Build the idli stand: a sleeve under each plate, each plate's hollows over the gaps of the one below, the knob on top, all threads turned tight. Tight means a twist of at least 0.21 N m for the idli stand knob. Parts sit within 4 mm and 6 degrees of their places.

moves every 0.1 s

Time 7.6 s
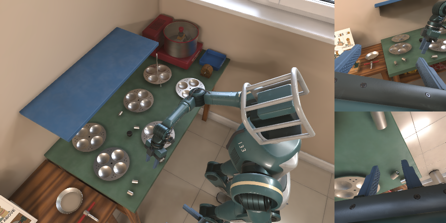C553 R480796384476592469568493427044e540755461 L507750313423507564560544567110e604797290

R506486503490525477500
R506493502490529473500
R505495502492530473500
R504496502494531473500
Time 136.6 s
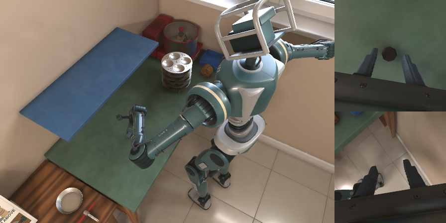C553 R625790546479594527578499562051e694705494 L446803437466594505514499599049e475729363

L497515500
L498509500
L499505499
L500501500
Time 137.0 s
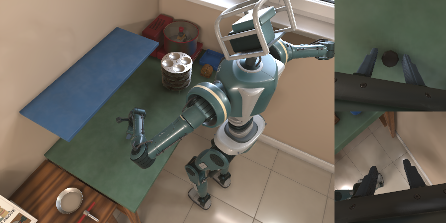C553 R625790546479594527578499562051e694705494 L445808437466594505514499599049e476731364

hold
L500500500500500500477
hold
L500500500
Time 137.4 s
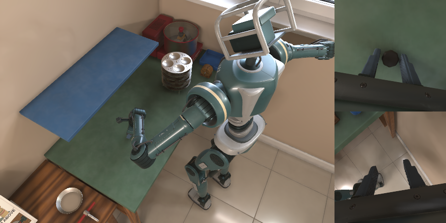C553 R625790546479594527578499562051e694705494 L445808437466594505514499599035e476731364

hold
L500500500500500500492
hold
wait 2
L500485500
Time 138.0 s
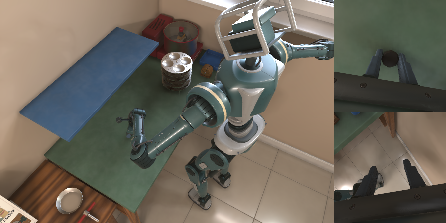C553 R625790546479594527578499562051e694705494 L445807437466594505514499599030e476731364

L502469503501501500500
L512460516503506501500
L525461529505512501500
L534462539506514501500
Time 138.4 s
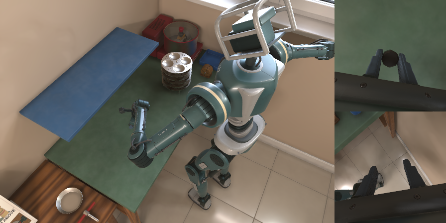C553 R625790546479594527578499562051e694705494 L452791445466593514525495597030e474727363

L536464542506513500500
L537466544505512501500
L537467546504512501500
L537468547503512501500
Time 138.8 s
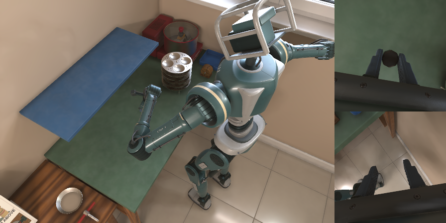C553 R625790546479594527578499562051e694705494 L468777463468591526541489590030e472732373

L537469547503512501500
L537469548503513502500
L536471548502513502500
L536472549501514502500
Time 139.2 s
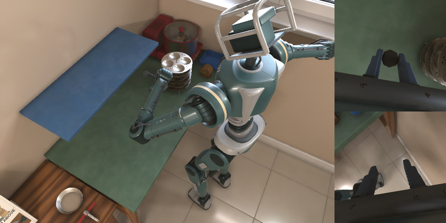C553 R625790546479594527578499562051e694705494 L483764483471589534558488581030e471737395

L535474550500514502500
L535476551499515502500
L535478553499516502500e513493561
L534481553497517502500
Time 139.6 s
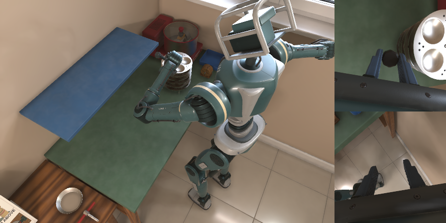C553 R625790546479594527578499562051e694705494 L498755505476589539574491566030e474735421

L534484555496518502500
L533491555494519501500
L532497554493519500500
L528502545494515500500
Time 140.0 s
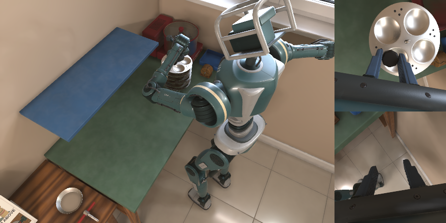C553 R625790546479594527578499562051e694705494 L512751527485593534589498545030e484727444

L522505534495511500500
L512505519497506500500
hold
hold
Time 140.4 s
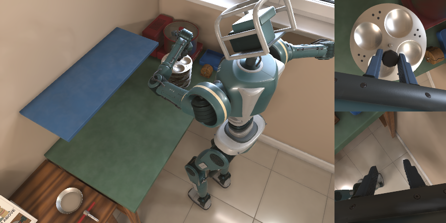C553 R625790546479594527578499562051e694705494 L516753534487594532593500538030e490723453

hold
hold
L500500500
L498501505
L494501513
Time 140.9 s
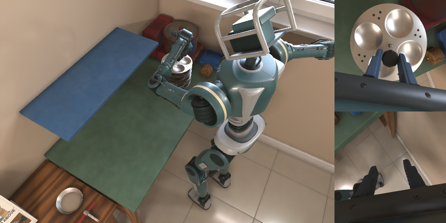C553 R625790546479594527578499562051e694705494 L516753535487594532592500538030e490723453

L493504516
L496506511
L498508504
L499508501
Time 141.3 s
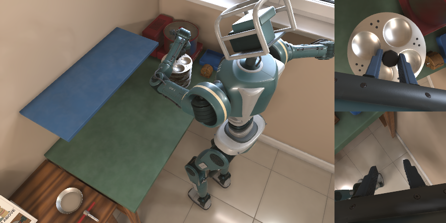C553 R625790546479594527578499562051e694705494 L514755539487594532592500538030e492722455

L500509500
L500509500
L500507500
hold
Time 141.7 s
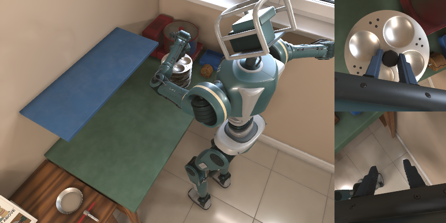C553 R625790546479594527578499562051e694705494 L514758539487594532592500538030e492724454

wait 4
L500500499
hold
hold
hold
